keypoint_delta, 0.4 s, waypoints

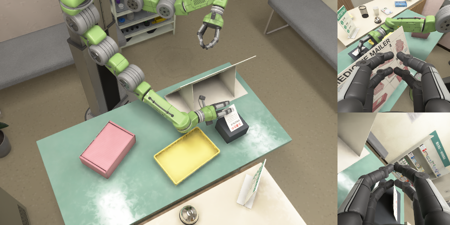R 315 1273 837, 87 16 46, 40 -79 -47, 0, tips 18 -6 147, 18 7 147, -18 7 146, -18 -6 146. L 200 1085 1049, -30 59 -75, -93 0 37, 4, tips 19 13 146, 18 -8 146, -18 -8 145, -18 8 146. Base. Camera 2266, 2 85 53, 100 -3 0

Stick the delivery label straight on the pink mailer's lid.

R507465483502485502502488498t500504498i500495497m500497499r500504499 L500500500505500498496500501t500498500i500501500m500502500r500499500 B500500500
